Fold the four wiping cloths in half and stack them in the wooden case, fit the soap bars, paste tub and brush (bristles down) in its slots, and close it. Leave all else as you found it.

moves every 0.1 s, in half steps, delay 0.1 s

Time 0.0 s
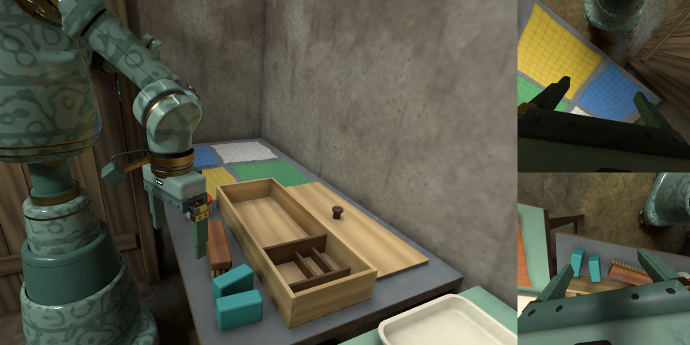C522 R466572364500600501426499567110e453525434 L408554519499600500426499567110e348511556

hold
B502497495
B506488483
B511477467
B515466452
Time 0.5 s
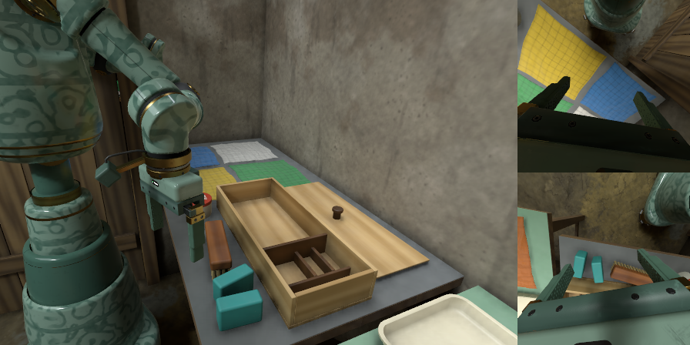C522 R466571360500600500428500569110e454525431 L412554517500600500428500569110e352511556

L507500495 B519457440
R502502497 B521451433
B522448429
B522449430
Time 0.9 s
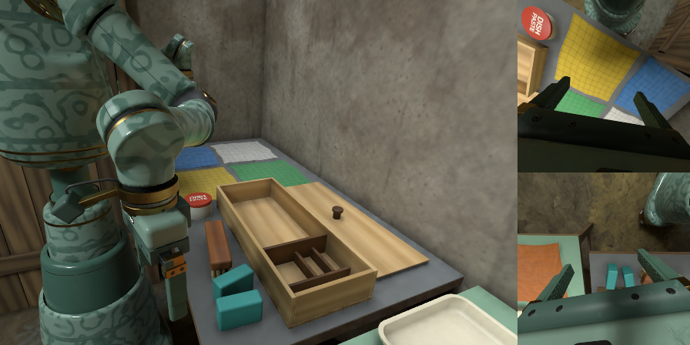C522 R467572334500600501441499581110e466525408 L442554497499600500441499581110e385511547

B521453435
B517461445
B513471459
B509482474
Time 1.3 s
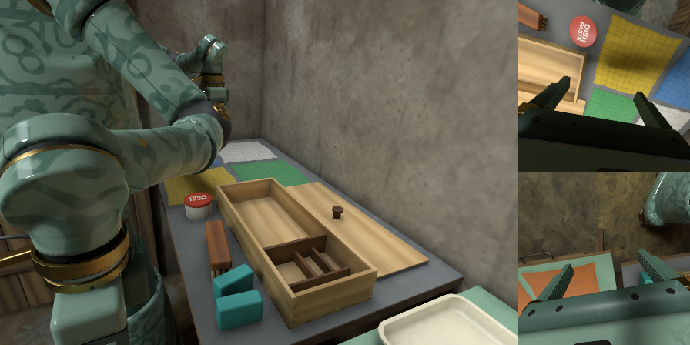C522 R462573307500600501456499590110e475525379 L467554472499600501457499590110e422511531

hold
hold
hold
hold
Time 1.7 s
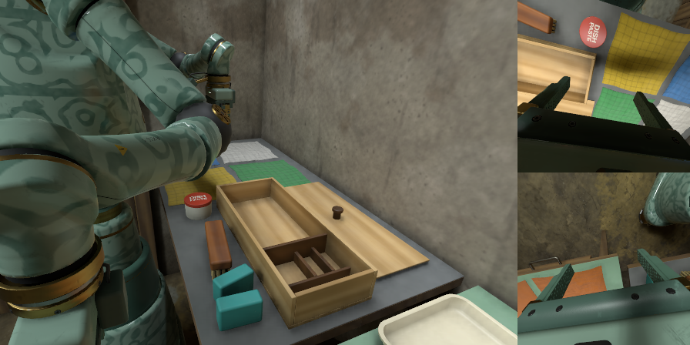C522 R461572304500600501459499591110e477525372 L470554468499600501459499591110e430511526

hold
hold
hold
hold
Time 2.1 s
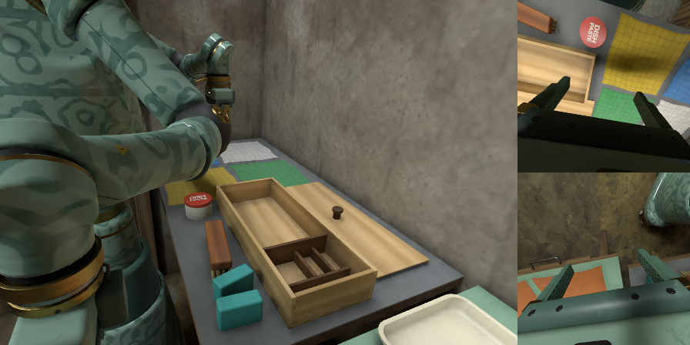C522 R461572303500600501459499591110e477525372 L470554468499600501459499591110e430511527

hold
hold
L495500509500508500460
L490502517500514500460
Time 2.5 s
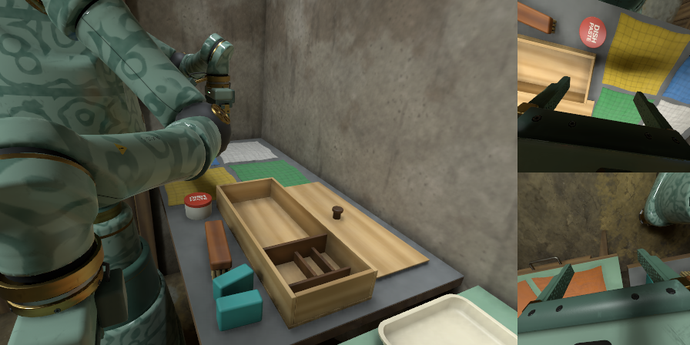C522 R461572303500600501459499591110e477525372 L470554468499600501460499591110e430511527

L484502523500520500460
L482502527500522500476
L480502530500526500500
L481502533500528500500
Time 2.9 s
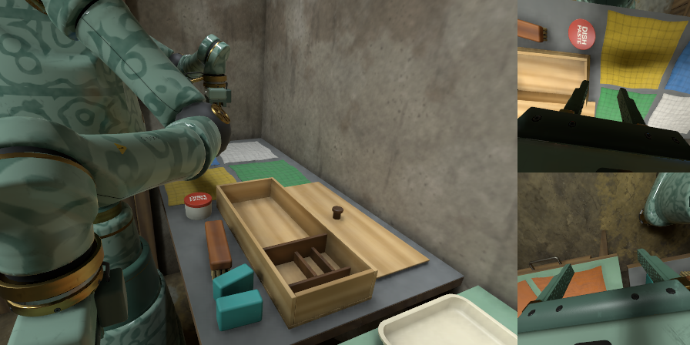C522 R461572303500600501459499591110e477525372 L467554473499600501474499596050e427512531

L479504536500530500500e469514526
L476504537500532500500e464514525
L474504540500534500500e463512527
L474504540500534500500e462508529
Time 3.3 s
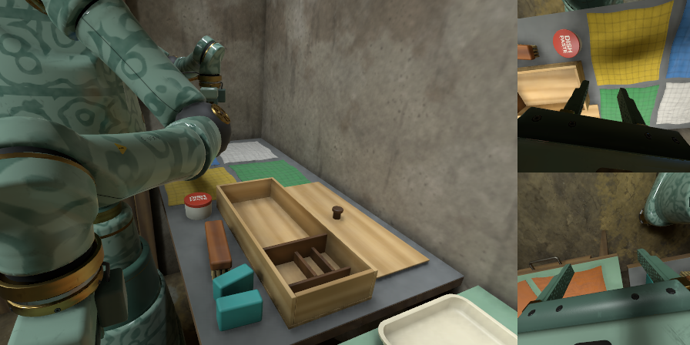C522 R461572303500600501459499591110e477525372 L462555481500600500496500600050e420515536

L473504542502536501500e460510530
L474504545502538501500
L473504547500538500500
L473504547500538500500
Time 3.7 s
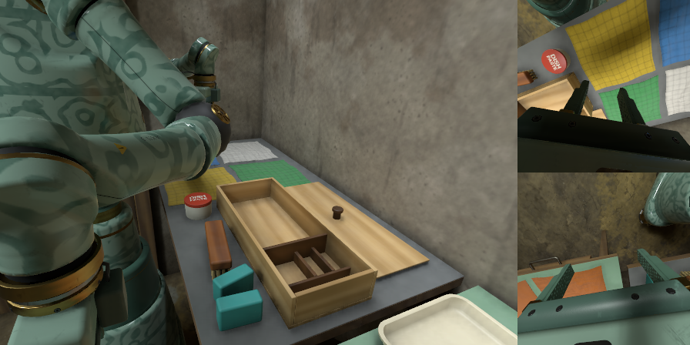C522 R461572303500600501459499591110e476525372 L456556490499600500523500597050e412516542

L471506546501538498500
L471506546501538498500
L472504544500538500500e451508520
L472504544502538501500e450506517
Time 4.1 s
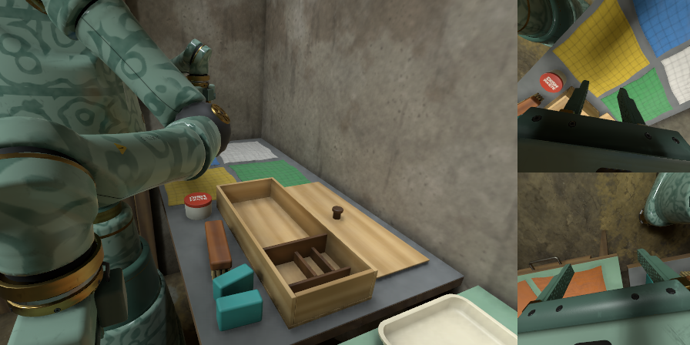C522 R461572303500600501459499591110e476525372 L450557500500600500549500587050e401518548

L473504542502538501500e451504516
L475504543500536500500
L476506541500534500500
L477504540500534500500
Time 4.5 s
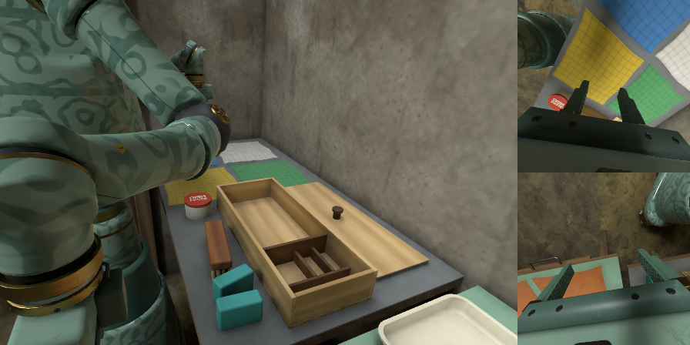C522 R461572303500600501459499591110e476525372 L445558509500600500571500571050e391519551

L477502535500532500500
L478502534501530498500
L480504530501526498500
L483504529502524501500
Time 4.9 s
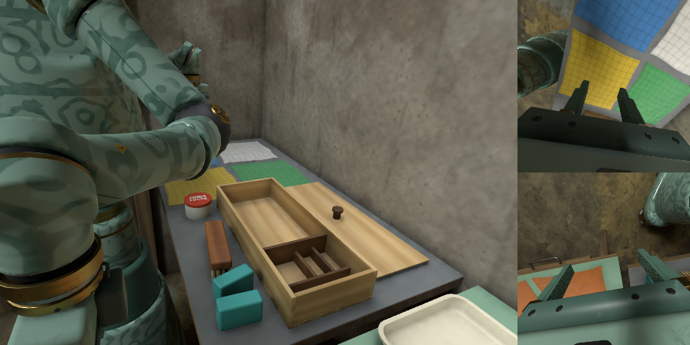C522 R461572304500600501459499591110e476525372 L440558516500600500585500553050e382518554

L486502524502520501500e475500504
L488502521500516500500
L491502511500510500500
hold
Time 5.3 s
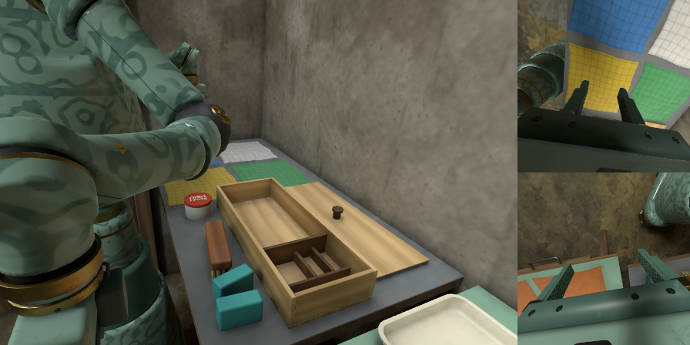C522 R461572304500600501459499591110e476525372 L437559521500600500591500541050e376517555

hold
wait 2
R501498498500498500500
R502496497499494502500
R506494494498490503500
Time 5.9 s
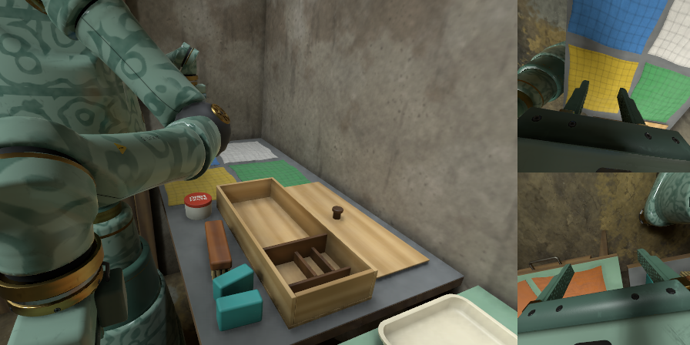C522 R461572303500600501458499591110e477525372 L437559521500600500592500540050e375517555

R508492493496484507500e495508504
R511488493495480509500e491510504
R512486491495476509500e491510504
R516484488494472510500e491508504
